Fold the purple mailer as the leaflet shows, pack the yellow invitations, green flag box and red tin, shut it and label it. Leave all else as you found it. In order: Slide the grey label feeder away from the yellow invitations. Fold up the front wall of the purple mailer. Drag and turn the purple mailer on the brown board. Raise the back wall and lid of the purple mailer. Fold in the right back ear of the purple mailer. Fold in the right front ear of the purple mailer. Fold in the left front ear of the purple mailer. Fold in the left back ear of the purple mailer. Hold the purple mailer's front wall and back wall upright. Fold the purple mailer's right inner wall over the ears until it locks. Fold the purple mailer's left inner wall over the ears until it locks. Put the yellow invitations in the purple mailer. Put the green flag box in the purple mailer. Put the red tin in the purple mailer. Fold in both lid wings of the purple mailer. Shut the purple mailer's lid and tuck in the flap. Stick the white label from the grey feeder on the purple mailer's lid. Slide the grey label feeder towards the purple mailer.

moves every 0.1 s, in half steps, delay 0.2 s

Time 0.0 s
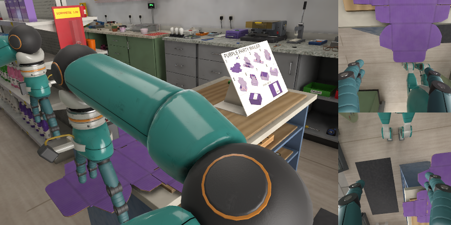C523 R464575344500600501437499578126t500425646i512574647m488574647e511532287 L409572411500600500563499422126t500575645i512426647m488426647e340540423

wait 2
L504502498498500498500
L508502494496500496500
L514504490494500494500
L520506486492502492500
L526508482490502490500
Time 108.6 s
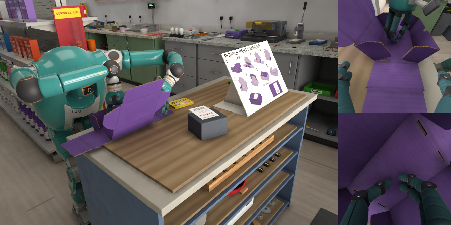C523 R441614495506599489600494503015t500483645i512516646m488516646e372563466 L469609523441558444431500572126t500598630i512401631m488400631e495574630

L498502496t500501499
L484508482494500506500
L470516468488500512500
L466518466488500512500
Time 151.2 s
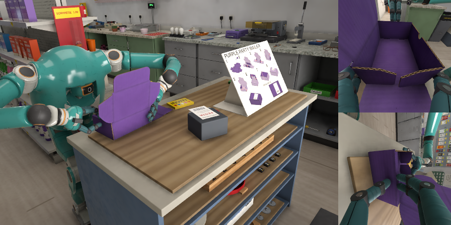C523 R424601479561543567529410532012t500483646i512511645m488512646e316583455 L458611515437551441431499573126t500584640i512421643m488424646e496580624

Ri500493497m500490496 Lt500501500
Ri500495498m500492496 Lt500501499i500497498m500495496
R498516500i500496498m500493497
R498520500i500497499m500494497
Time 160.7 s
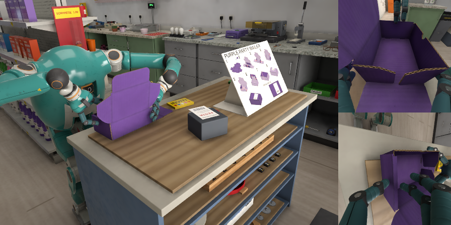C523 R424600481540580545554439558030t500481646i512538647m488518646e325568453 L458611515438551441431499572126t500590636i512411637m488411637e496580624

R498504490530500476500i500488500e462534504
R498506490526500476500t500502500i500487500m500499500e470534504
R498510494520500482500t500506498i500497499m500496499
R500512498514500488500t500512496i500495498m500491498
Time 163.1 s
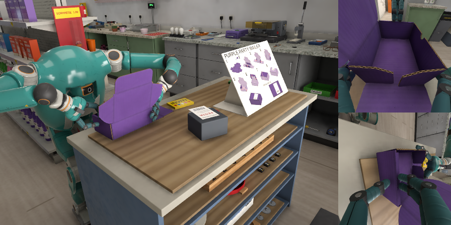C523 R423600479549570552550429550016t500481645i512515646m488516646e321570453 L458611515438551441431499573126t500590636i512411637m488411637e496580624

R506506506472500528500i500501501 Lt500498502i500505503m500504503
R506510506472500528500 Lt500491507i500505504
R504510504472500528500t500501500m500499500 Li500505504m500505504
R504508504472500526500 Lt500495503i500505503m500505503
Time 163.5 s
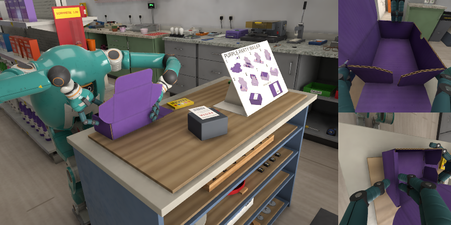C523 R424600480533588535562452563016t500482645i512516647m488515646e332562453 L458611515438551441431499573126t500590636i512412638m488412637e495579624

R504508504472500524500t500504500i500495500m500496500 Lt500500499i500505503m500505503
R504508504478500520500t500505500i500494500m500495500 Lt500497501i500504502m500502501
R502506504486500514500i500494500 Lt500489505i500509504m500507503
Rt500505500i500494499m500495500 Lt500480508i500515505m500513505
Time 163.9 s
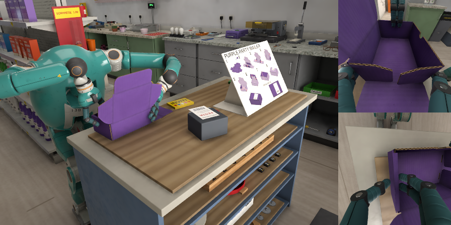C523 R425603481512598513569482570012t500484645i512514647m488514647e347557456 L458611515438551441431499573126t500583640i512418642m488418642e495579624

R500502500t500501500i500498499m500499500 Lt500476508i500518506m500517506
R500504500t500511495i500492496m500493497 L500500498t500482506i500514505m500512504
Rt500520489i500484492m500485492 Lt500485505i500512505m500510504
R500506500t500527484i500479489m500479489 Lt500496502i500503502m500503501
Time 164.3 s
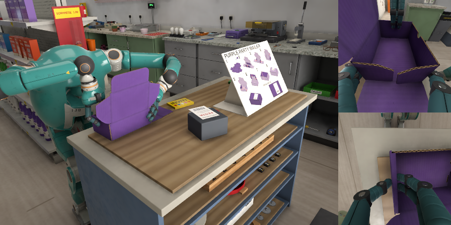C523 R425603481508599509570488571007t500487646i512511647m488511647e349556457 L458611515437551442431499573126t500575644i512425645m488426645e495579624

R500506500502500498500m500481490 L502500500t500501499i500499500m500498500
R500510500 L504498502t500502498i500497499m500497499
R500514500t500525486m500481491 L506494506t500503498i500497499m500495499
R500518500i500479490 L514486514502500498500t500504497i500496498m500495498
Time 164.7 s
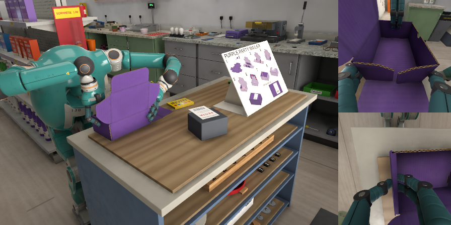C523 R425604481508599509570488571003t500489644i512509646m488509646e348557456 L458611515437551442432499573126t500577644i512424645m488426645e495579624

R500524500 L522480524506500496500t500511494i500489494m500489494
L534472534508500492500t500509495i500492495
L542466544508500492500t500496502i500504502m500505503
L552468560508498492500t500478507i500513506m500513506
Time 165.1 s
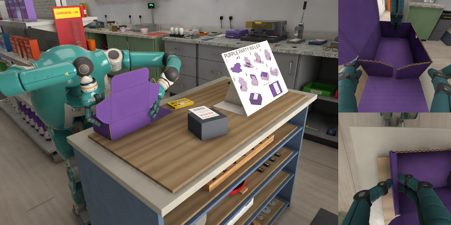C523 R425604481509599510570487570003t500489644i512510646m488510646e348557456 L462607519439554443431499573126t500584639i512417641m488418642e495574628

L561474574508498494500t500484507i500512506
L567476584506498494500t500494504i500510504m500512503
L569478588504498494500t500503502i500510502m500511501
L569478588504498496500t500501501i500514501m500512500
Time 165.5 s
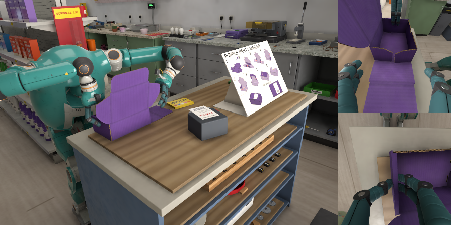C523 R425604481509599510570487570003t500489644i512510646m488510646e348557456 L474600534443561445430499572126t500570645i512426645m488427646e492564641

L565480582504498496500t500495500i500512500m500511500
L540488550t500490500i500511500m500511500
L514496516t500489500i500511500m500511500
L502502498502500500500t500490500i500512500m500511500
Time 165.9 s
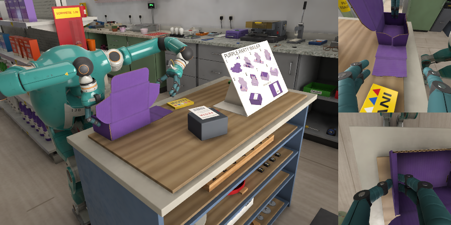C523 R425604481509599510570487570003t500489644i512509646m488510646e348557456 L487596552446564445429500570112t500570646i512440647m488441647e486553650

Lt500491500i500511500m500511500
Lt500492500i500511500m500512500
Lt500492499i500512500m500512500
Lt500491500i500512500m500512500
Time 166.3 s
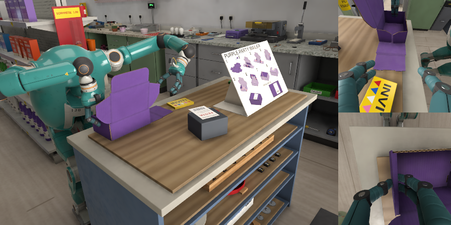C523 R425604481509599510570487570003t500489644i512510646m488510646e348557456 L488596552446565446429500570090t500559646i512452647m488452647e486553650

Lt500490500i500512500m500512500
Lt500490500i500510500m500505500
Lt500490500i500505500m500505500
Lt500490500i500504500m500504500
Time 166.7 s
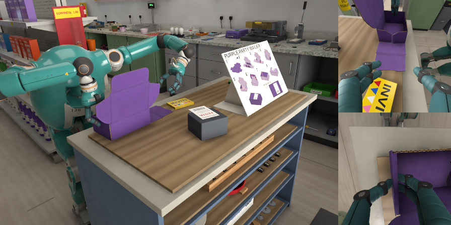C523 R425604481509599510570487570003t500489644i512510646m488510646e348557456 L488596552446565446429500570063t500547646i512466647m488468647e486553650

Lt500488500
Lt500499500m500501500
Lt500492498i500508498m500507498
Rt500515493i500487495m500488495 Lt500495500i500501500m500500499
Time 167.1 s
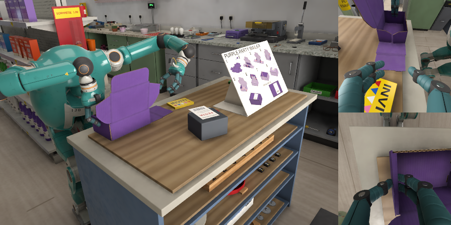C523 R425604481509599510570487570003t500489644i512510646m488510646e348557456 L488596552446565446429500570046t500535646i512471647m488472647e486553650

R500520500t500503499i500498499m500498499 Lt500490498i500505499m500506499
R498518500t500499500i500501500m500501500 Lt500498501i500497501m500497501
R498514500t500498500i500502500m500502500
R498506500t500497500i500502500m500502500 Lt500502501
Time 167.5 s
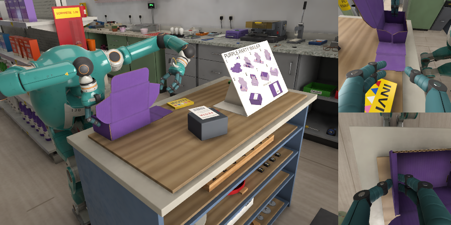C523 R425604481509599510570487570005t500489644i512511646m488511646e348558456 L488596552446565446429500570036t500528645i512475646m488475646e486553650

R498498500m500502500 Li500498500
R498494500t500498500i500501500e498490500
Rt500501500
Rt500501500
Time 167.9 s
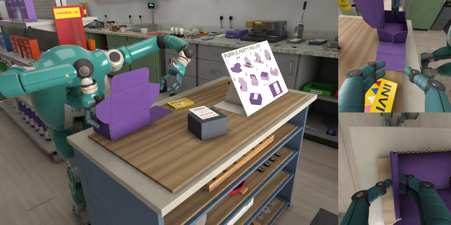C523 R424606481508599510570487571010t500486644i512513646m488513646e348557456 L488596552446565446429500570040t500529646i512472647m488472647e486554650

hold
Rt500502501i500496500m500496500
hold
Rt500502501i500495500
Rt500501499i500498499m500499499
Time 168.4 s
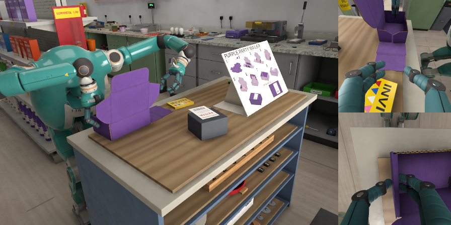C523 R424605481508599510570487571009t500487644i512513646m488513646e347557456 L488596552446565446429500570040t500529646i512472647m488472647e486554650

Rt500512494i500491495m500491496
Rt500522488i500483491m500484492
Rt500525486i500480490m500481491
hold
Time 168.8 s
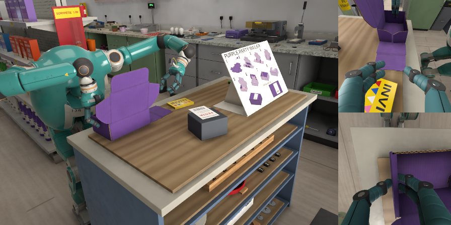C523 R424605481508599510570487570004t500489644i512510646m488510645e347557456 L488596552446565446429500570040t500529646i512472647m488472647e486554650

Rm500481491
hold
R500502500
R502506500
R502508500
R504512500
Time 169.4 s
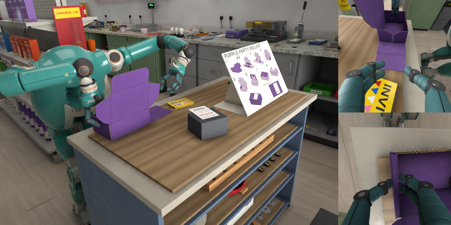C523 R424605481508599510570487571003t500490644i512510646m488510645e347557456 L488596552446565446429500570040t500529646i512472647m488472647e486554650

R504514500
hold
L502502500
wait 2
R500516496508500494500
R494518490516500486500 L502502498
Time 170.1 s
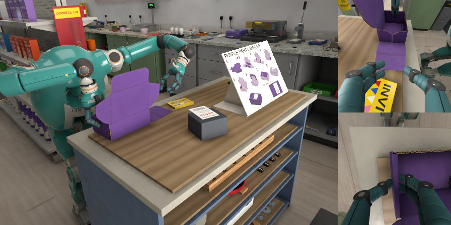C523 R424606481509599510570487571003t500490643i512510645m488510645e348557456 L488596552446565446429500570040t500529646i512472647m488472647e486554650

R492518486518500484500 L500502496
R490520486518500484500
R490520484518500484500 L500500496
R488520484518500486500t500521489i500479490 L500500494
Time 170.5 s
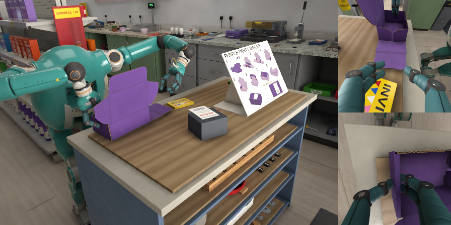C523 R423606480521595522567470568003t500491643i512511646m488511645e338561454 L488596552446565446429500570040t500529646i512472647m488472647e486554650

R490520486516500488500 L500502494
R492520488514500490500 L498506494
R496520492510500492500 L488512484498502502500
R498520494506502496500 L478522474496502504500
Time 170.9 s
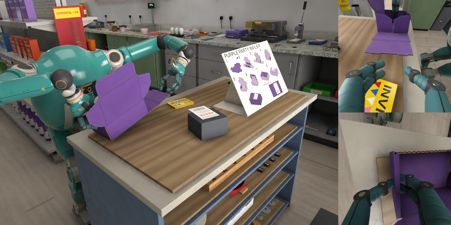C523 R421606478531589533562455564003t500491643i512511646m488511645e329564453 L487596551446565446429500570040t500529646i512472647m488472647e486554650

L472530468494500506500e510516486
R500518498 L470534466494498506500
L470536466494500506500
R502518498498500504500 L476536472496500506500
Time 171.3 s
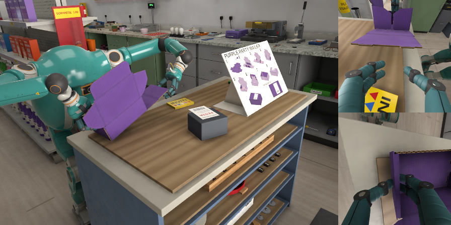C523 R421606477534587535561452563003t500491643i512511646m488511645e327565453 L482601546444561444429500571040t500529646i512472647m488472647e488557648

R504516502494500508500t500522488i500480491e512494500 L488522484
R506514504490500510500e526486502 L496508494498500500500
R508514506488500514500
R510516506486500516500
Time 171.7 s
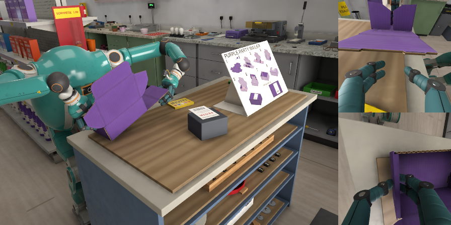C523 R421606478531590532563456564003t500491643i512511646m488511645e329564453 L478606541442558442429500570040t500529646i512472647m488472647e489562646

R510516506484500518500
R510516508484500518500
R510516508484500516500
R510518508484500516500
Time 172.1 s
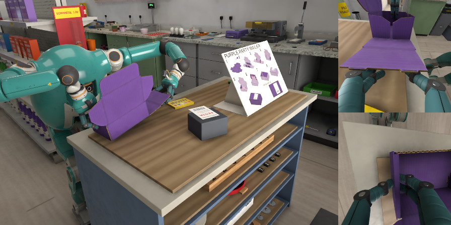C523 R423606479522595523566468568003t500491643i512511646m488511645e336561454 L477607541442557442429500571040t500529646i512472647m488472647e489562646

R510518508486502516500
R512520508488500514500
R508520506490500512500
R506522502492500508500
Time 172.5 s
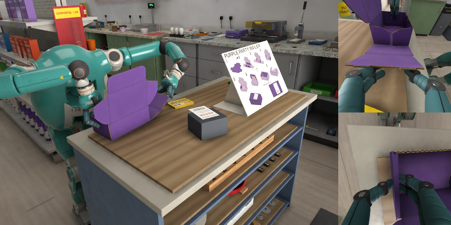C523 R424606481511599512569484571003t500491643i512511645m488511645e346558456 L477607541442558442429500571040t500529646i512472647m488472647e489562645

hold
hold
L496484492488514486500i500501500
L490468484474528472500
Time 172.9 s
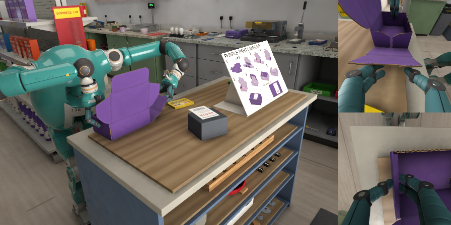C523 R424606481508599508569488571003t500490643i512511645m488510645e348557456 L477606541442558442429500571040t500529646i512472647m488472647e489562646

L486464480466534464500
L486470480462536462500
L486476478462538462500
L486482474464540462500
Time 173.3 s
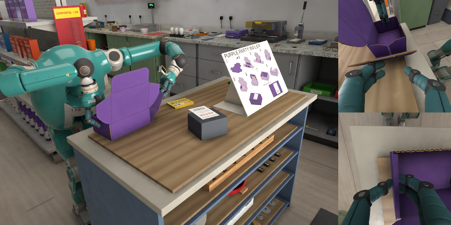C523 R424606481508599508569488571003t500490643i512510645m488510645e348557456 L474599538443558442451534581040t500529646i512472647m488472647e490562644

L486484472464540460500
L484486472462538460500e508518482
L482488470462538462500e508514480
L482490466464538462500i500499500e510520472
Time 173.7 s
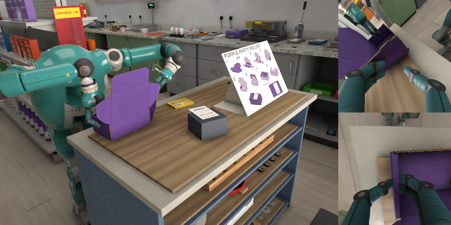C523 R424606481508599508569488571003t500490643i512510645m488510645e348557456 L471596533443558442490565575040t500529646i512473647m488472647e492567640

L482494460464538462500
L480496460466536462500t500495500i500504500m500504500
L480502464474528470500t500495499i500503500m500503500
L480508468484518478500t500487496i500509498m500510498
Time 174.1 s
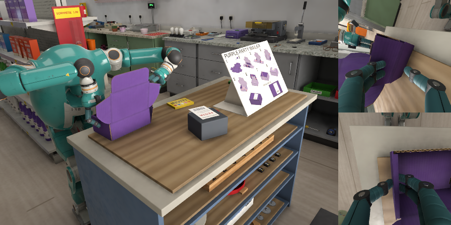C523 R424606481508599508569488571003t500490643i512510645m488510645e348557456 L466593525443558442529581551039t500529646i512473646m488472647e494572632

L482512474498510486500t500479492i500516495m500516495
L484514478506502490500t500483494i500514496m500514496
L488512482510498490500t500492498i500508498m500508498
L490510484510498492500t500512506i500491504m500491504
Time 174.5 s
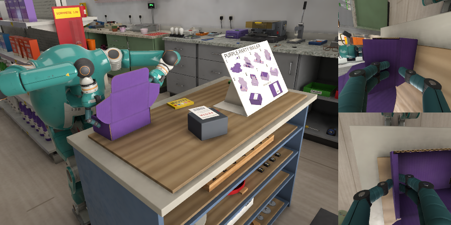C523 R424606481508599508569488571003t500490643i512510645m488510645e348557456 L462595520445562444544578544006t500510640i512487643m488487643e495575625

L492514488506500496500i500487505m500486505
L494516492i500484506m500484506
L496516494i500485505m500486505
L498518494t500499500i500493502m500495502
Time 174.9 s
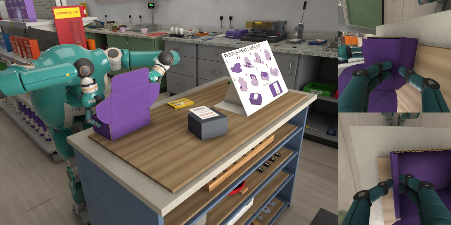C523 R424606481508599508569489571003t500490643i512510645m488510645e348557456 L460597518448567447547574547018t500519645i512485645m488483645e496575622

L500518496498500504500t500496499i500503500m500505499
L502516500494500508500t500491497i500509497m500511496
L504516502490500510500t500488496i500513497m500513496
L506518504490500510500t500494498i500509498m500508498
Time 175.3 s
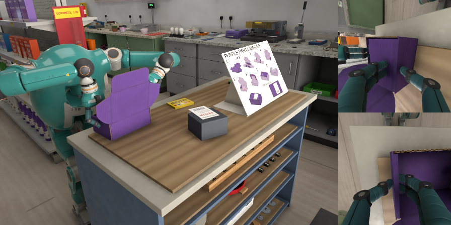C523 R424606481508599508569488571003t500490643i512510645m488510645e348557456 L460600518446564445545577545023t500518645i512478647m488478647e496577623

L506518502492500510500t500499500i500504499m500503499e498510518
L504516500494500508500t500502500e498508514
L504516500496500504500t500502501
L502516498498500504500
